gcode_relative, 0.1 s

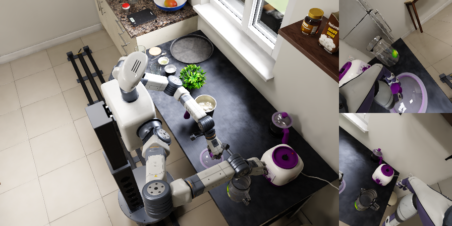R 371 -503 1188, 0 0 -100, 100 0 0, 96, tips 15 -12 123, 21 106 124, 4 106 125, -13 107 122, -28 104 102. L 386 -235 876, 0 0 -100, -9 100 0, 15, tips 14 -23 124, 22 -54 127, 4 -52 124, -12 -47 122, -28 -49 110. Base. Camera -127 -844 2359, 24 55 -80, 89 -46 -5

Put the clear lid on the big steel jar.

T2 G91 G1 X2.5 Y4.8 Z21.1 A0.0 B0.0 C0.0 S0.0
T2 M100 (thumb) 1.2 -5.1 -3.5
T2 M100 (index) 0.1 2.5 -1.6
T2 M100 (middle) 0.4 1.5 -0.8
